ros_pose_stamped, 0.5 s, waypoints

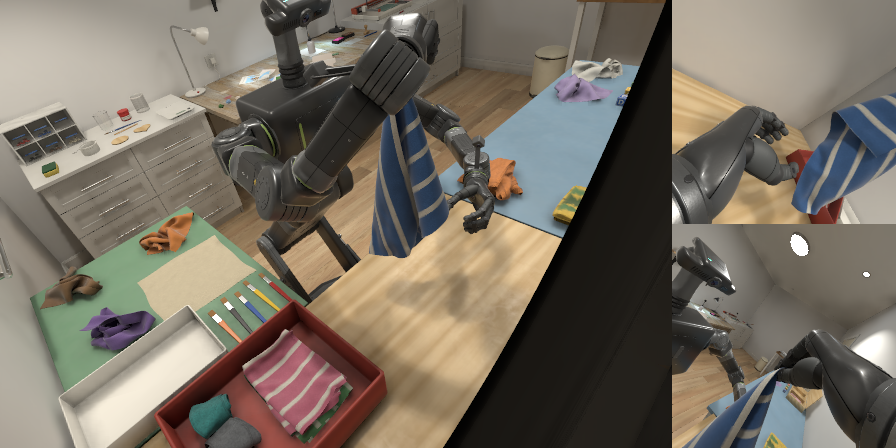R 417 -58 1386, -36 59 -72, -37 62 69, 0, tips 13 42 126, 20 51 126, 4 50 127, -12 47 122, -27 49 109. L 451 65 1001, -14 -99 0, -99 14 0, 46, tips 14 -17 124, 21 -77 125, 4 -77 125, -12 -78 122, -27 -80 109. Base. Camera 841 -563 1619, -63 44 -64, 68 72 -17
right_pose: {position: {x: 0.4167, y: -0.0579, z: 1.3860}, orientation: {x: 0.248, y: -0.894, z: -0.359, w: 0.102}}
right_gripper: {position: 0.0000}
right_thumb: {thumb_x: 0.0134, thumb_y: 0.0419, thumb_z: 0.1257}
right_index: {index_x: 0.0203, index_y: 0.0509, index_z: 0.1257}
right_middle: {middle_x: 0.0038, middle_y: 0.0500, middle_z: 0.1269}
right_ring: {ring_x: -0.0122, ring_y: 0.0467, ring_z: 0.1217}
right_little: {little_x: -0.0272, little_y: 0.0489, little_z: 0.1093}
left_pose: {position: {x: 0.4509, y: 0.0652, z: 1.0009}, orientation: {x: 0.463, y: -0.533, z: 0.464, w: 0.535}}
left_gripper: {position: 0.0457}
left_thumb: {thumb_x: 0.0144, thumb_y: -0.0166, thumb_z: 0.1242}
left_index: {index_x: 0.0210, index_y: -0.0773, index_z: 0.1252}
left_middle: {middle_x: 0.0040, middle_y: -0.0771, middle_z: 0.1251}
left_ring: {ring_x: -0.0125, ring_y: -0.0777, ring_z: 0.1218}
left_little: {little_x: -0.0273, little_y: -0.0796, little_z: 0.1095}
base: {forward: 0.0000, left: 0.0000, turn_left: 0.000}

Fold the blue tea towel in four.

right_pose: {position: {x: 0.4167, y: -0.0577, z: 1.3861}, orientation: {x: 0.185, y: -0.909, z: -0.367, w: 0.073}}
right_gripper: {position: 0.0002}
right_thumb: {thumb_x: 0.0177, thumb_y: 0.0680, thumb_z: 0.1160}
right_index: {index_x: 0.0196, index_y: 0.0358, index_z: 0.1196}
right_middle: {middle_x: 0.0050, middle_y: 0.0415, middle_z: 0.1226}
right_ring: {ring_x: -0.0122, ring_y: 0.0473, ring_z: 0.1217}
right_little: {little_x: -0.0271, little_y: 0.0495, little_z: 0.1093}
left_pose: {position: {x: 0.4483, y: 0.0701, z: 1.0164}, orientation: {x: 0.464, y: -0.533, z: 0.465, w: 0.534}}
left_gripper: {position: 0.0397}
left_thumb: {thumb_x: 0.0152, thumb_y: -0.0196, thumb_z: 0.1241}
left_index: {index_x: 0.0210, index_y: -0.0737, index_z: 0.1252}
left_middle: {middle_x: 0.0041, middle_y: -0.0757, middle_z: 0.1251}
left_ring: {ring_x: -0.0125, ring_y: -0.0747, ring_z: 0.1217}
left_little: {little_x: -0.0273, little_y: -0.0766, little_z: 0.1095}
